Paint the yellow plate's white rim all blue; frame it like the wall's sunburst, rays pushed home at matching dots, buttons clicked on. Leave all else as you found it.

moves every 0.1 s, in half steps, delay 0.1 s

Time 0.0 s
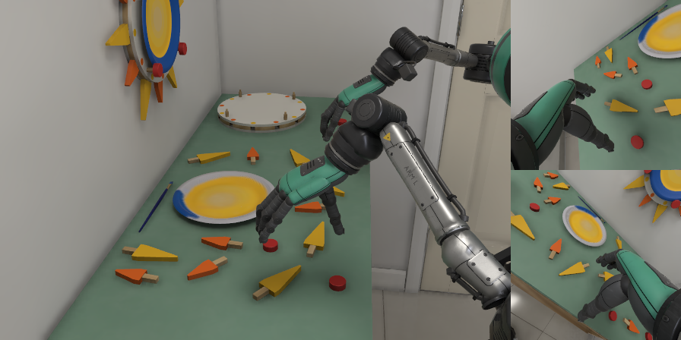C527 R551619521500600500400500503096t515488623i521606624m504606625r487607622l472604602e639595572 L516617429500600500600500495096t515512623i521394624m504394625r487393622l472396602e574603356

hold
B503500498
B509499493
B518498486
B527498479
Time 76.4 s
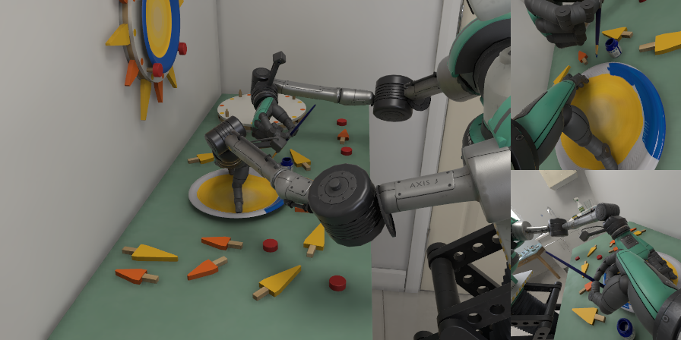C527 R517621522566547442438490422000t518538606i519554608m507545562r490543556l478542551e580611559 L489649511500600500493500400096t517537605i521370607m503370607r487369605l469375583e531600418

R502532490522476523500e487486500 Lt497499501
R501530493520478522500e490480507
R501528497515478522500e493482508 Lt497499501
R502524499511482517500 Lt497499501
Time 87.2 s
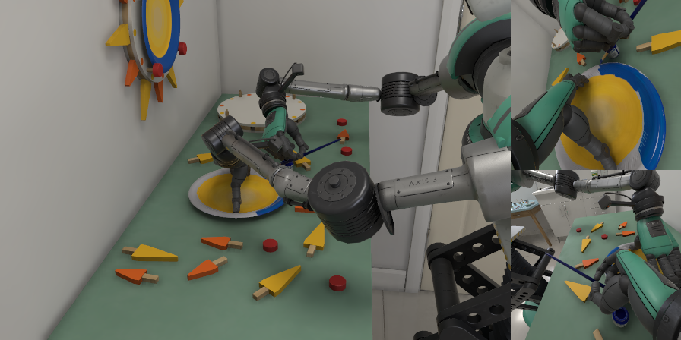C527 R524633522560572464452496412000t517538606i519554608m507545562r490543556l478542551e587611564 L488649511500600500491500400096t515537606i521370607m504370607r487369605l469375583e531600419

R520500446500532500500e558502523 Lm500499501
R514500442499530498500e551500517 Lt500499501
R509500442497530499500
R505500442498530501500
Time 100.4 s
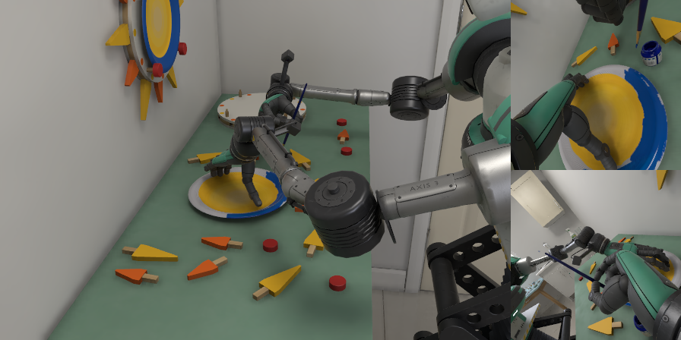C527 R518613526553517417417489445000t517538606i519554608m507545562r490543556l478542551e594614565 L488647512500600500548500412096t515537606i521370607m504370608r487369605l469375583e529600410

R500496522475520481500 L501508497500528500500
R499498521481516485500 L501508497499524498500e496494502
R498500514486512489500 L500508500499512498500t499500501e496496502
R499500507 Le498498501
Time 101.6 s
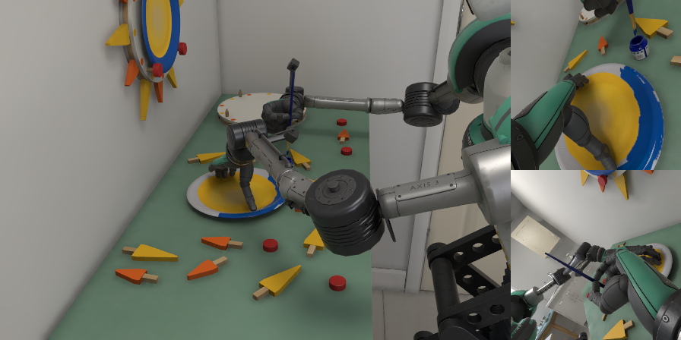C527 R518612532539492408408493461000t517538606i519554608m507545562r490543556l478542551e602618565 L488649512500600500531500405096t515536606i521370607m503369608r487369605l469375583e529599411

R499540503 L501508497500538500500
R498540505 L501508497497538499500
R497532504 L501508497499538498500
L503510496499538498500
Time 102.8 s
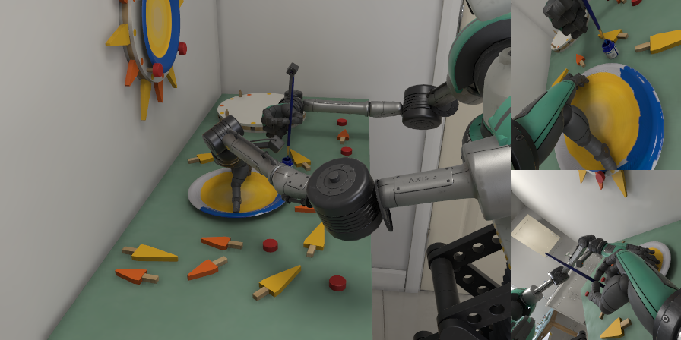C527 R517613531540494409409493460000t517538606i519554608m507545562r490543556l478542551e601619564 L489649512499600501489500401096t515536606i521370607m505369608r487369605l469375583e531599419

R498500477523478520500
R497508475525474523500
R498510477525474523500 Lm500501502
R498514479526474521500 Lt499499501
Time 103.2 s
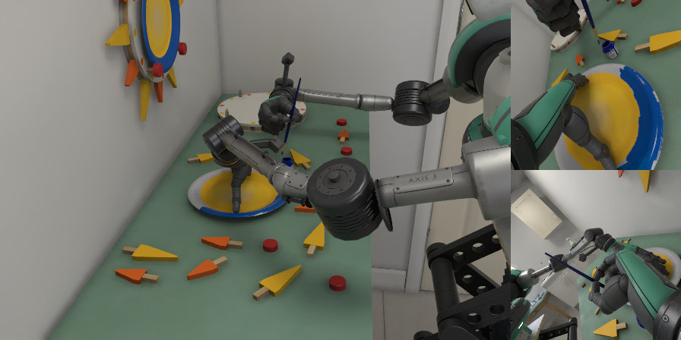C527 R518612527552512415416489447000t517538606i519554608m507545562r490543556l478542551e594616563 L489649512500600500489500401096t515536606i521370607m505369607r487369605l469375583e531599419

R501520479528476520500
R501524479528476520500 Lt500499501m499501502
R504528480528474522500
R503530483527474523500
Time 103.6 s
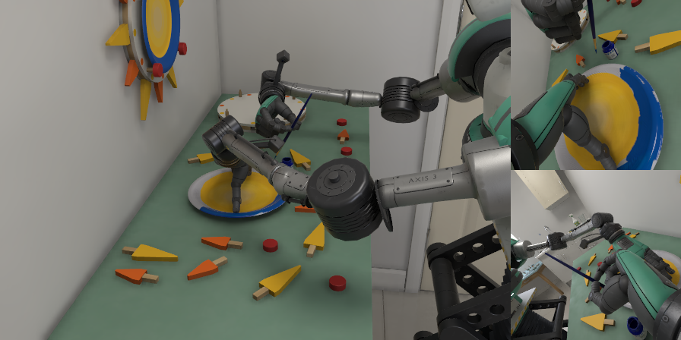C527 R518617523562535430428489431000t517538606i519554608m507545562r490543556l478542551e586613562 L489649512500600501489501401096t515536606i521370607m505369608r487369605l469375583e531599419

R504532485525474523500e480486496 Lm499502501
R505534488525476523500
R505534491523476524500
R504532494520478523500 Lm499502501
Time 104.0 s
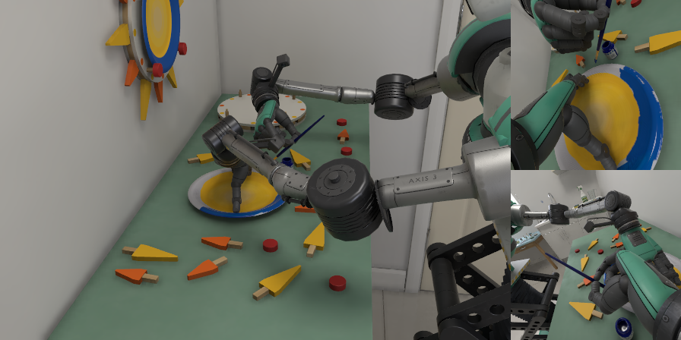C527 R519624521565556449443492418000t517538606i519554608m507545562r490543556l478542551e582611561 L489649512500600501488501401096t515536606i521370607m504369608r487369605l469375583e531599419

R503528496516482519500
R502520499512486514500
R502510499506492508500
R499504498
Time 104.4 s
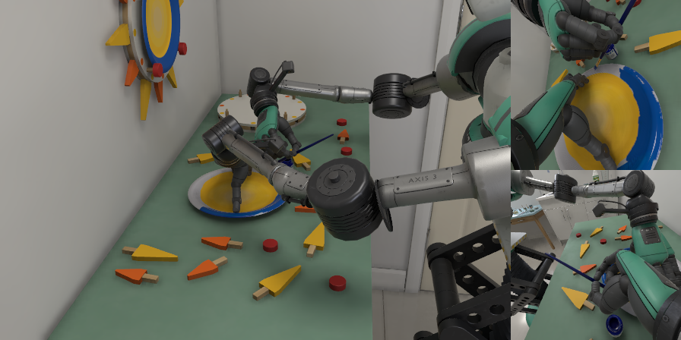C527 R520630521563570465456495411000t517538606i519554608m507545562r490543556l478542551e580610560 L489649512500600501488501401096t515536606i521370607m504369608r487369605l469375583e531599419

hold
hold
Lt500499501
hold
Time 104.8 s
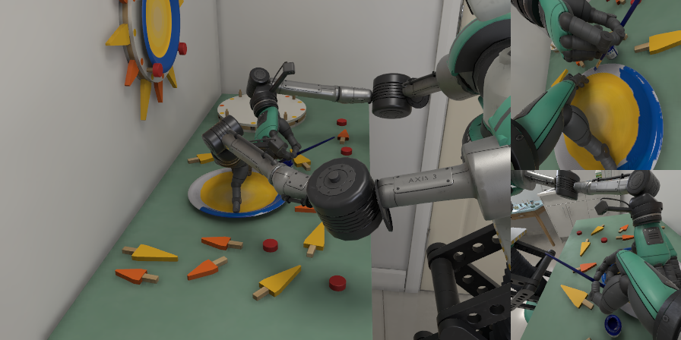C527 R520631520562571467457495410000t517538606i519554608m507545562r490543556l478542551e580610560 L489649512500600501488501401096t515536606i521370607m504370608r487369605l469375583e531599419

hold
Lm500500501
Lt501499501
hold
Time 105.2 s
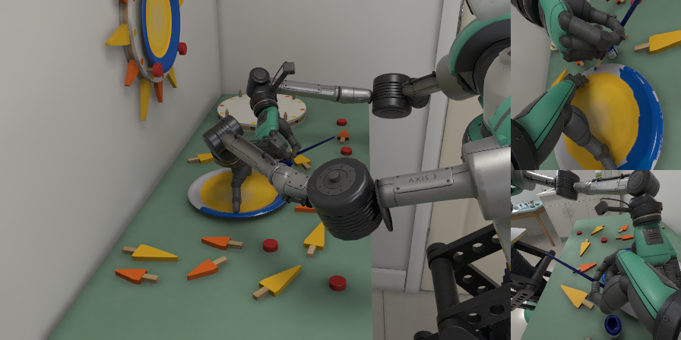C527 R520631520562571467457495410000t517538606i519554608m507545562r490543556l478542551e580610560 L489649512500600501488501401096t515536606i521370607m504370608r487369605l469375583e531599419

R500502500
R503510501502502499500 Lm501500500
R506520499502506499500
R514520478500518500500 Lm500499500
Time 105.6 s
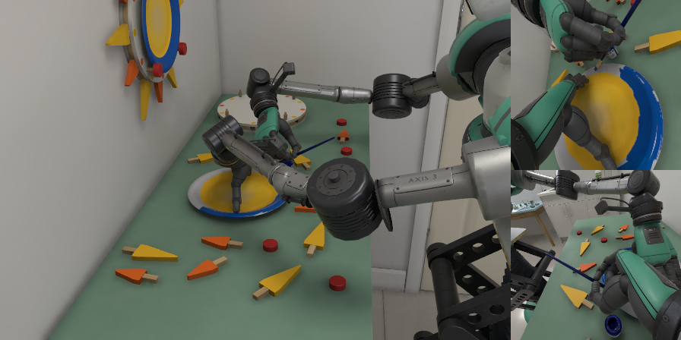C527 R520632520562571467456496410000t517538606i519554608m507545562r490543556l478542551e581611560 L489649512500600501488501401096t515536606i521370607m504370609r487369605l469375583e531599419

R519512453500532500500 Lm500499500
R519504435500540500500
R514500429500544500500
R504502427498544501500
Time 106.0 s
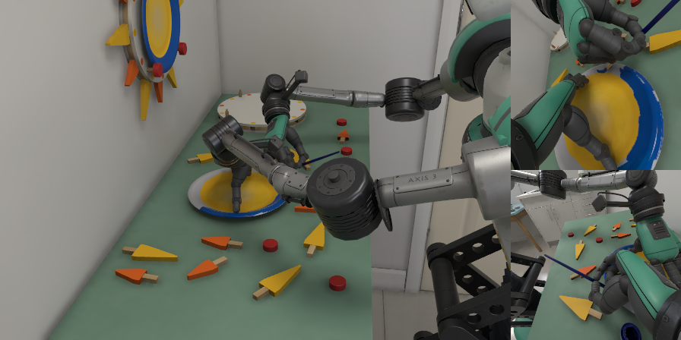C527 R523634512555571456441496420000t517538606i519554608m507545562r490543556l478542551e591614563 L489649512500600500488500401096t515536606i521370607m504370608r487369605l469375583e531598419

R497502430498542501500e546506513 L499508498t500499500
R499500453498528501500 Lm500499500
R504496485500510500500
R506498526500488500500 Lm500499500
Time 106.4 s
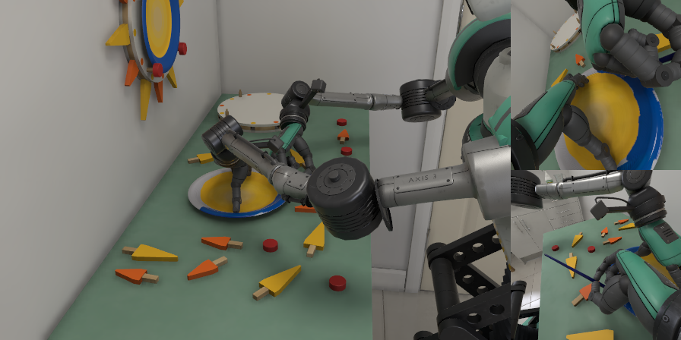C527 R523634499541571443422496438000t517538606i519554608m507545562r490543556l478542551e600616566 L489649511500600500488500401096t515536606i521370607m504370608r487369605l469375583e531598419

R505498555500470500500 Lt500500501
R498498572499460498500
R492498575499458498500
R482498573499456498500 Lm500498500
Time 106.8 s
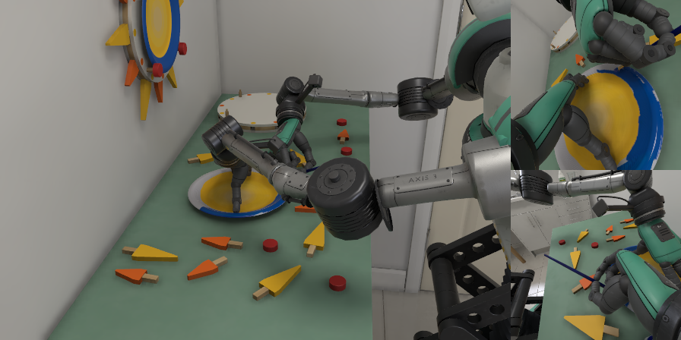C527 R524634507550571450432496426000t517538606i519554608m507545562r490543556l478542551e596615566 L489649511500600500489500401096t515536606i521370607m504370608r487369605l469375583e531598419

R479498566500460500500
R495492527500484500500
R519488484502514499500
R536496456502534499500 Lm499498500
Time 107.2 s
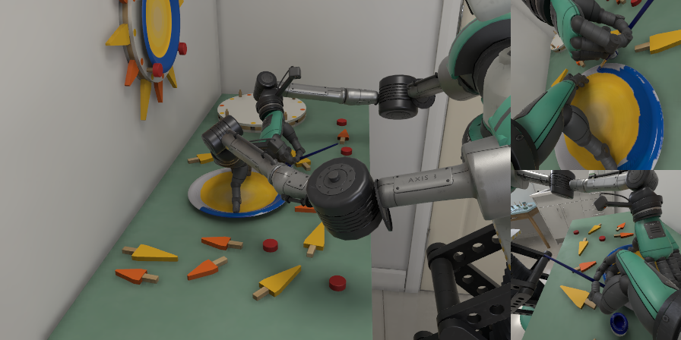C527 R522633519560571462451495413000t517538606i519554608m507545562r490543556l478542551e585612562 L489649512500600500488500401096t516536606i521370607m505370608r487369605l469375583e531598419

R536506447500538500500 Lt499500501
R525508446500534500500 Lt499500500
R512504447500528500500
R502500450498524501500
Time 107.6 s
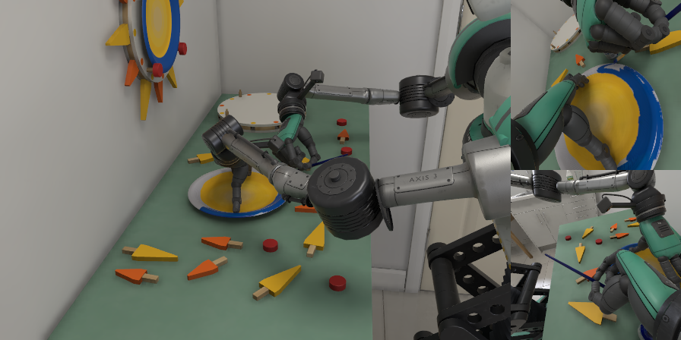C527 R528633509550571451432496426000t517538606i519554608m507545562r490543556l478542551e600614567 L489649512500600500489500401096t515536607i521370607m504370609r487369605l469375583e531598419

R498500454498522501500
R494500470497516499500
R492500488499506498500
R492502524500488500500 Lm499497499
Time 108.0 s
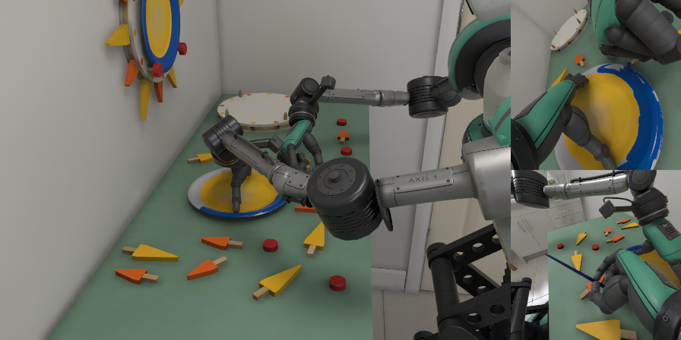C527 R528633500542571444422496437000t517538606i519554608m507545562r490543556l478542551e604615568 L489649511500600501489501401096t515536606i521370607m504370609r487369605l469375583e531598419

R492502557500470500500
R491502578500460500500
R486500580499458498500
R477500576499458498500 Lm500499500
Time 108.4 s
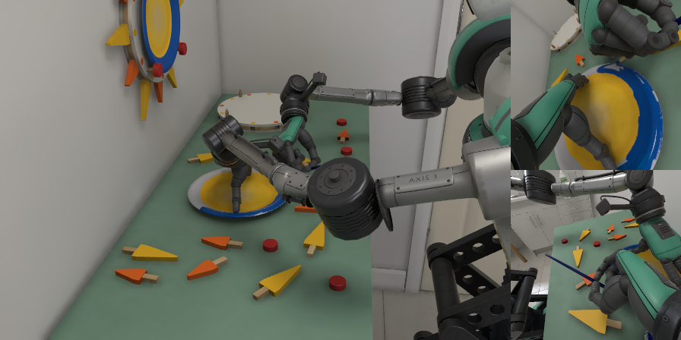C527 R527633509550571451433496426000t517538606i519554608m507545562r490543556l478542551e599614567 L489649512500600500489500401096t515536606i521370607m503369608r487369605l469375583e531598419

R473500567499460498500
R487500520500486500500
R508500467500516500500e529502515
R520500432502536499500
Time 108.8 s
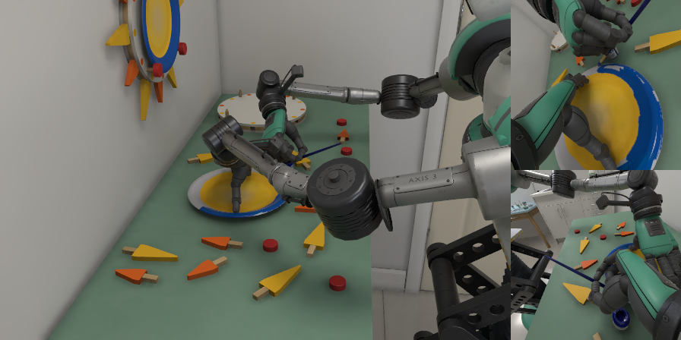C527 R523633521559571462450495413000t517538606i519554608m507545562r490543556l478542551e587612563 L489649512500600501489501401096t515536606i521370607m504369608r487369605l469375583e531598419

R519500426500540500500 Lm500499500
R509500422500542500500 Lm501500500
R501500426498540501500
R496502451498526501500
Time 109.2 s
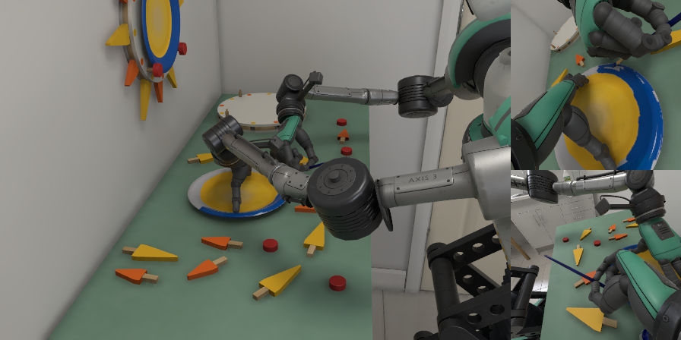C527 R526633506548571449430496429000t517538606i519554608m507545562r490543556l478542551e599614567 L489649512500600501489501401096t515536606i521370607m504369608r487369605l469375583e531599419

R494502487500506500500
R494502528499486498500 Lm500501501
R496500555499470498500
R494500570500462500500 Lt500500501
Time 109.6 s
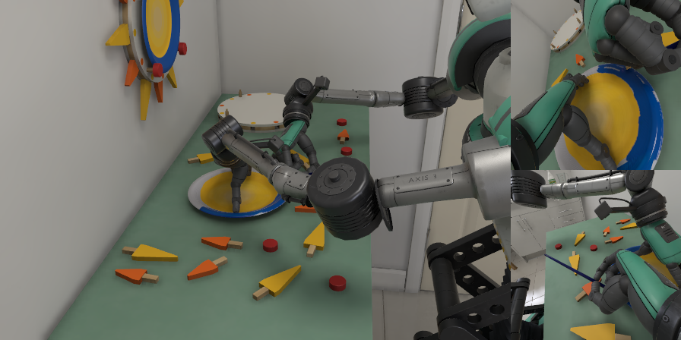C527 R525634502544571446425496434000t517538606i519554608m507545562r490543556l478542551e600615567 L489649512500600500489500401096t515536606i521370607m504369607r487369605l469375583e531598419

R490498570500460500500
R482500567500460500500 Lm500501502
R477500562499462498500 Lt500499500
R481500543500474500500 Lt499499500m500502502
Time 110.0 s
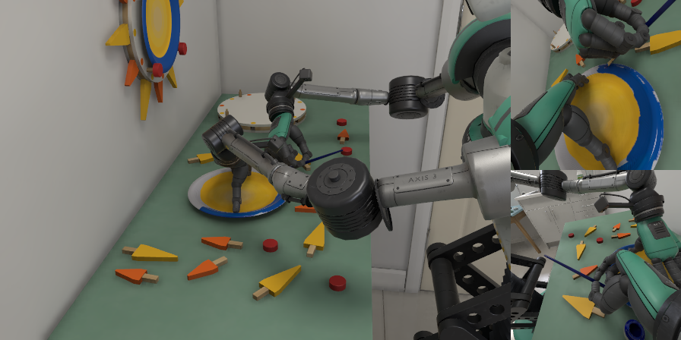C527 R524634516557571459445496417000t517538606i519554608m507545562r490543556l478542551e590613564 L489649512500600500489500401096t515537607i521370607m504369608r487369605l469375583e531598419

hold
R499500503502498499500 Lt500499500
hold
hold
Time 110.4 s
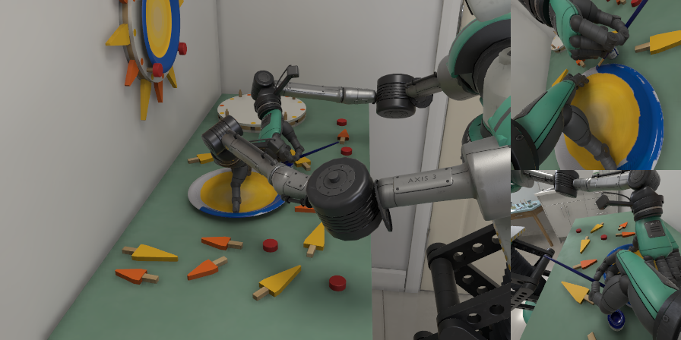C527 R522634522561571465455495411000t517538606i519554608m507545562r490543556l478542551e583611562 L489649512500600501489501401096t515536606i521370607m504369608r487369605l469375583e531599419

R500480500
R501462502499502498500 L501506497
R496458502494508492500 L501496497
R494466501486514485500 L499488498497498499500t500500501
